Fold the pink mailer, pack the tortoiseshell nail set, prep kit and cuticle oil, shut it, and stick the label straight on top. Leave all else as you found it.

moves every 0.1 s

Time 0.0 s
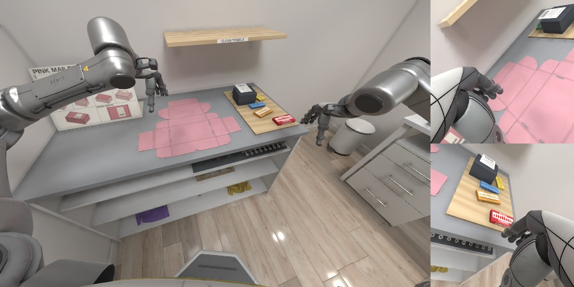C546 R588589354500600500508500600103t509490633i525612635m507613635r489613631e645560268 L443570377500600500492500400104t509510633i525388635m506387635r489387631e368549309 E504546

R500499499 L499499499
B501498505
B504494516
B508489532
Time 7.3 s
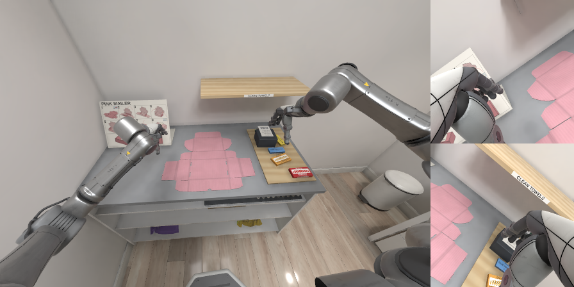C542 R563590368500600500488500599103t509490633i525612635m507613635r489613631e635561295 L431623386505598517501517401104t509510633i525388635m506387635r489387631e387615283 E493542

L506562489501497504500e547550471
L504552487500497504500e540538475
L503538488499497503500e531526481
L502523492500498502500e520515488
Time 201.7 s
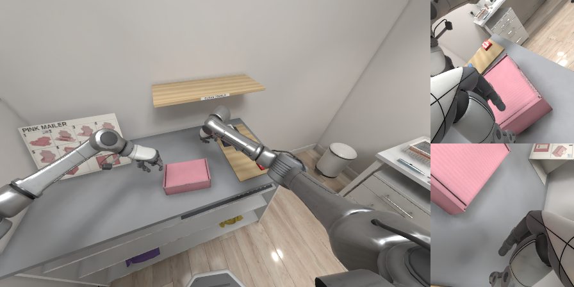C542 R493638408529585543405530503016t515528634i517573635m507547580r489544571e561601326 L427634353498599510402500481021t514475635i517423636m507453581r489456571e360587274 E493542

R504499498 L503498500 B500500502
R506499498 L505498500 B501500504
R508499498500501500500 L506499500500501500500 B501499505
R510499498500502500500 L507499501500502500500 B502499507
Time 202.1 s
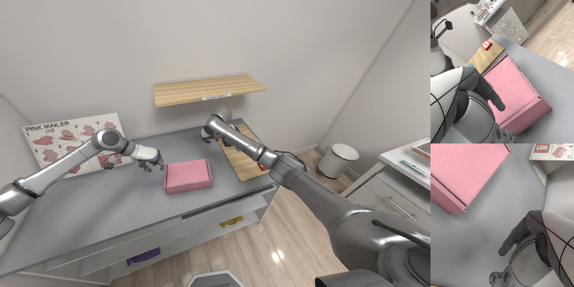C542 R495638408529585543405530504016t515528634i517573635m507547580r489544571e562601325 L429634354498599510402500482021t514475635i516423636m507453581r489456571e361587275 E493542

R512500498500502500500 L508499502 B502499508
R513499497500502500500 L509499502500502500500 B502499509
R514499497500502500500 L510500502500502500500 B502499510
R516499496500502500500 L512498501500502500500 B502499512
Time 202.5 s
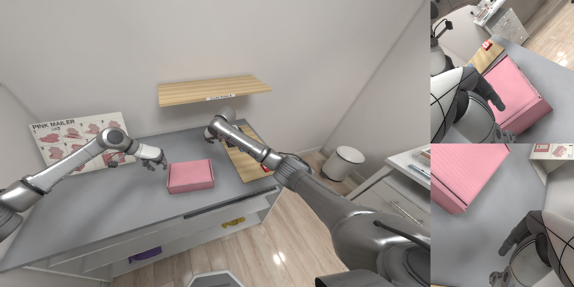C542 R499638407530585543405530506016t515528634i517573635m507547580r489544571e566603324 L431634355498599510401500484021t514475635i516423636m507453581r489456571e362588278 E493542

R518499496500503500500 L513498502500503500500 B503499513
R519499496500503500500 L514499502500503500500 B503499515
R520499496500503500500 L515500503500503500500 B503499516
R522499495500504500500 L516499503500503500500 B503498517
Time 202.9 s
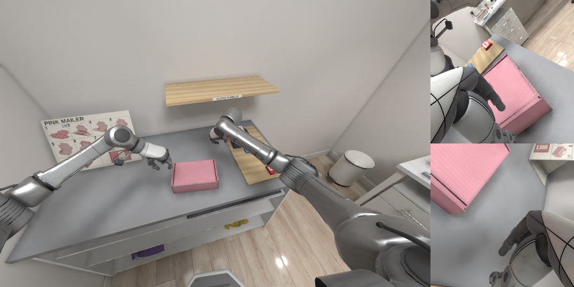C542 R508638406532585541405530511016t515528634i517573635m507547580r489544571e572604322 L437634356499599510401500489021t514475635i516423636m507453581r489456571e366589282 E493542

R523499493500504500500 L517498502501504500500 B504498517
R525499493500504500500 L519498502501504500500 B504498519
R525500493500504500500 L519499503500504500500 B504498520
R525499493500504500500 L519499503500504500500 B505498521
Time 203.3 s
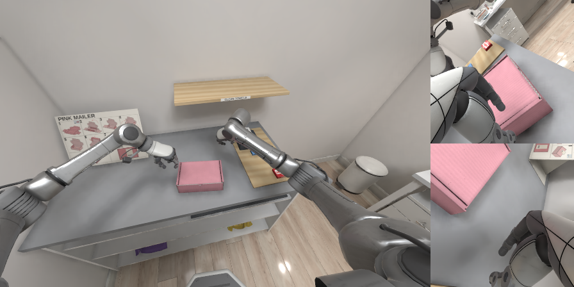C542 R517638403534585540406530516016t515528634i517573635m507547580r489544571e579606318 L445633358500599510400500495021t514475635i516423636m507453581r489456571e370590287 E493542

R526499492500504500500 L520499502500504500500 B505498521
R528500491500505500500 L521500502500504500500 B505498522
R528500490500505500500e516506489 L522499501500505500500 B504498523
R529499489500505500500e516505488 L522498501500505500500 B505498524
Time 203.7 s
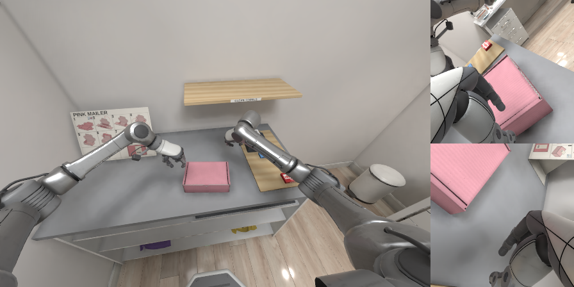C542 R529638399536585537407530522016t515528634i517573635m507547580r489544571e587608313 L453633359500599510400500501021t514475635i516423636m507453581r489456571e375590292 E493542

R529499488500505500500e517504488 L522499501500505500500e518505514 B505498524
R530499488500505499500e518503488 L523499501501505500500e519505514 B506498524
R530500488499505499500 L524500500500505500500 B505498525
R530499487499505500500 L524499500500505500500 B505497526
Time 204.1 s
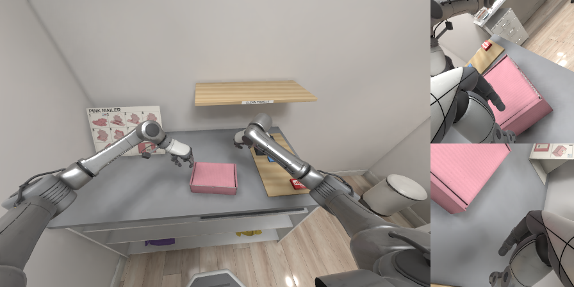C542 R540638395539585535409530528016t515528634i517573635m507547580r489544571e595610308 L461634360501599510400500508021t514475635i516423636m507453581r489456571e381592297 E493542

R529499486500505500500 L524499499500505500500 B505497526
R530499485500505500500 L524498499501505500500 B506497526
R530500484500505500500 L524499499501505500500 B506498526
R529499484500506500500 L523499499500505500500 B506498526
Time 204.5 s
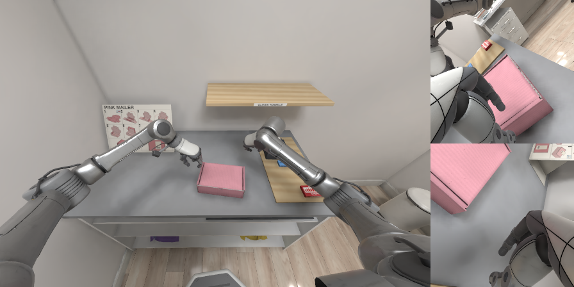C542 R553638388541585532411530535016t515528634i517573635m507547580r489544571e604611299 L473634360501599511401500516021t514475635i516423636m507453581r489456571e388592303 E493542

R529499484500506499500 L523499498500505500500 B505498526
R528499483500505499500 L524499497500505500500 B505497526
R528499482500505500500 L524499496500505500500 B505497526
R527499482500505500500 L523499495500505500500 B506498526
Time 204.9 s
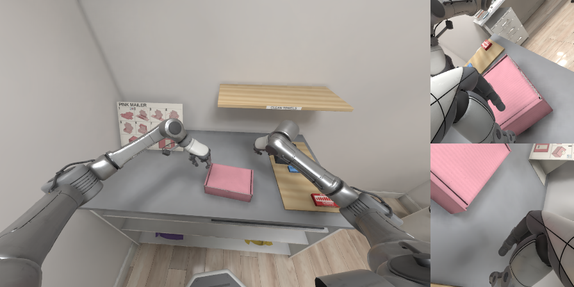C542 R565638382544585529414530542016t515528634i517573635m507547580r489544571e613611291 L482634359502599510403499523021t514475635i516423636m507453581r489456571e395592307 E493542

R526499482499505500500 L523499496500505500500 B506498526
R525499482499505500500 L521499496500505499500 B506498525
R524499482500505500500 L521499495500505499500 B505498524
R524499481500505499500 L521499494501505500500 B505498524
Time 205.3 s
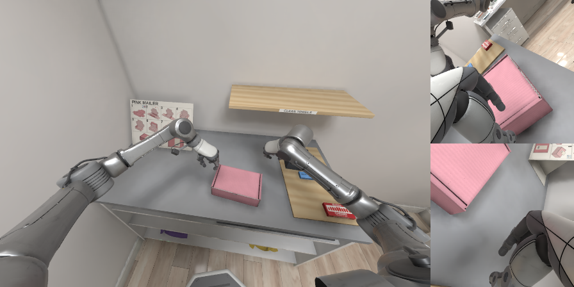C542 R576638374545585525417530548016t515528634i517573635m507547580r489544571e620611282 L492634357503599510405500530021t514475635i516423636m507453581r489456571e402592310 E493542

R523498481500505499500 L521498494501505500500 B505498523
R522499482500505500500e510500482 L519499495500504500500 B505498523
R521500483500505500500e509501482 L518500495500504500500 B504498522
R519499483500504500500e509499482 L517499495500504500500 B504498521
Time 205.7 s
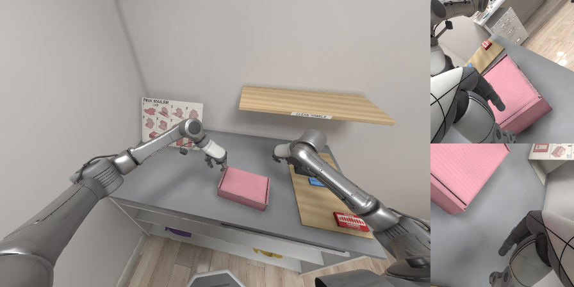C542 R585638367547585522421530553016t515528634i517573635m507547580r489544571e625610273 L500634356503599510407499536021t514475635i516423636m507453581r489456571e409592313 E493542

R518498482500504499500 L517498494500504499500 B504498520
R517498482500504500500 L517498493500504499500 B504498519
R517499484499504500500 L515500494500504500500 B504498518
R515499485499503500500 L514499494501503500500 B504498517
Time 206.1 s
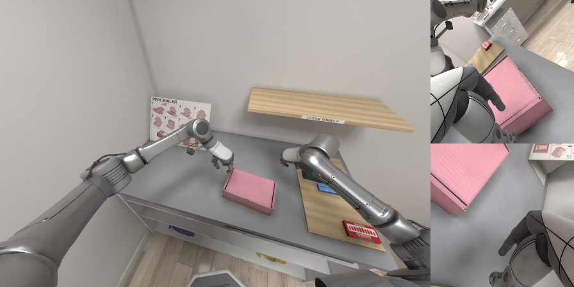C542 R592638360548586519424530557016t515528634i517573635m507547580r489544571e629609265 L507634354504599509409500541021t514475635i516423636m507453581r489456571e414592315 E493542

R514499486500503499500 L513499495501503500500 B503498516
R512499486500503499500 L511499495500503500500 B503499515
R511498487500503500500 L511499494500503500500 B503499514
R510499488500503500500 L509499494500502500500 B503499513
